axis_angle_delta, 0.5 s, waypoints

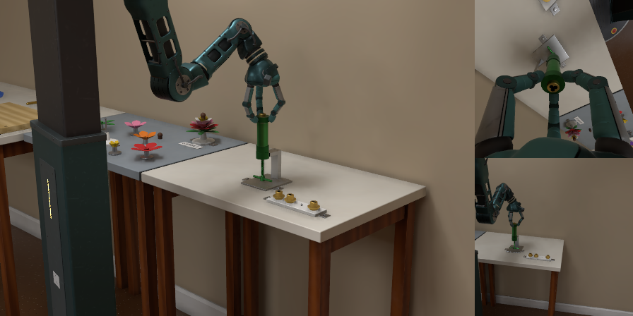R 450 23 202, 0 0 -100, -59 81 0, 34, tips 0 -27 152, 21 12 152, -22 13 152. Base. Camera -654 -1651 663, 50 82 -28, 85 -52 -1

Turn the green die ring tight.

position: 0.0 0.0 0.0; rotation: -0.02 0.07 -1.00 6.1; gripper: 4.4; thumb: 0.0 -0.5 0.0; index: 0.5 0.3 0.0; middle: -0.4 0.3 0.0
base: 0.0 0.0 0.0
